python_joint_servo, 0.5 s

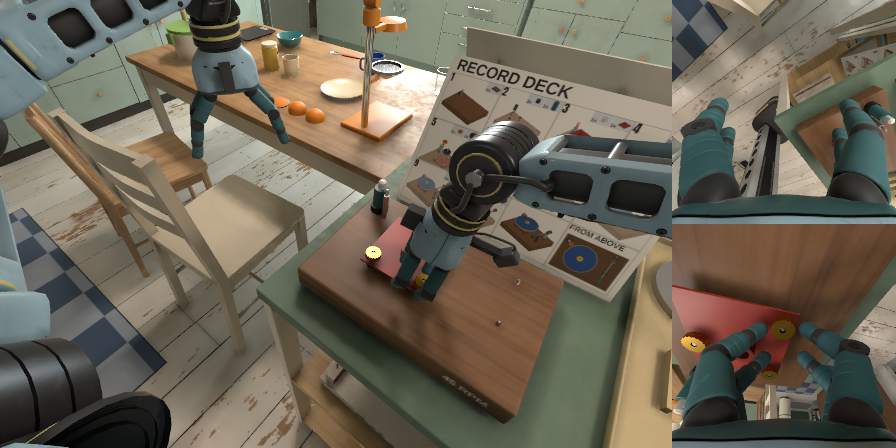R joints 113 10 -111 91 -63 63 69, 437 66 84, -1 20 -98, -100 -5 0, 32, tips 18 -24 132, 19 24 131, -19 23 131, -19 -23 131. L joints 126 65 -108 90 -75 105 -20, 468 380 214, -1 0 -100, 71 -70 -1, 112, tips 19 66 131, 19 -66 131, -19 -66 131, -19 66 131. Torso joints 650. Base. Camera 126 38 492, 62 31 -72, 45 -89 0
right.servo_j([1.965, 0.171, -1.940, 1.588, -1.101, 1.091, 1.209])
right.gripper.move(0.032)
right.move_thumb(0.018, -0.024, 0.132)
right.move_index(0.019, 0.024, 0.131)
right.move_middle(-0.019, 0.023, 0.131)
right.move_ring(-0.019, -0.023, 0.131)
left.servo_j([2.196, 1.136, -1.888, 1.573, -1.318, 1.830, -0.354])
left.gripper.move(0.112)
left.move_thumb(0.019, 0.066, 0.131)
left.move_index(0.019, -0.066, 0.131)
left.move_middle(-0.019, -0.066, 0.131)
left.move_ring(-0.019, 0.066, 0.131)
torso.move(0.650)
base.move(0.000, 0.000, 0.000)

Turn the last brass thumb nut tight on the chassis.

right.servo_j([1.821, 0.131, -1.793, 1.431, -1.095, 1.384, 0.172])
